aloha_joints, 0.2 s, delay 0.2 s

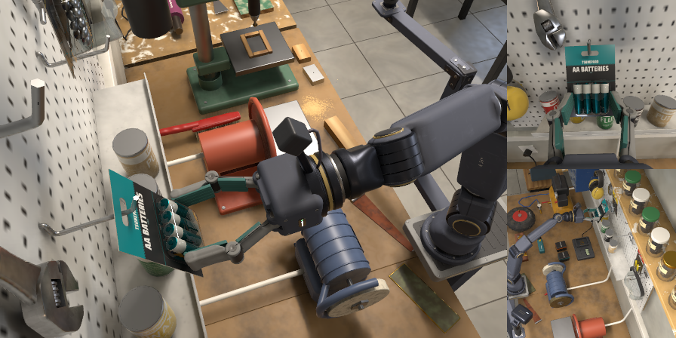R joints 46 10 71 69 -54 32 41, 660 63 1538, 99 -1 -10, 0 -100 0, 60. Camera 638 271 1929, -13 -54 -83, -95 30 -4
[0.806, 0.179, 1.232, 1.199, -0.941, 0.551, 0.720, 0.63]

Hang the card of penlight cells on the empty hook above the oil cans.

[0.605, 0.134, 0.904, 1.388, -1.714, 0.290, 1.575, 0.53]
